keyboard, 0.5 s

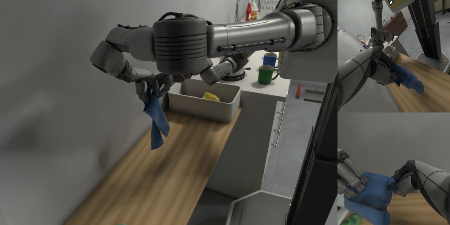R -83 509 914, -45 57 -69, -84 0 54, 0, tips 18 47 133, 26 61 136, 6 59 134, -11 55 131. L -99 465 812, 6 100 6, -75 9 -66, 0, tips 18 -48 131, 27 -64 135, 6 -64 135, -11 -58 132. Camera 818, -3 54 84, 100 6 0

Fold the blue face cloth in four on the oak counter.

R> d12 r25 w19 i4 q3 l3 thumb 0 1 -1 index -1 -1 -1 L> d2 f4 w10 i2 q9 l3
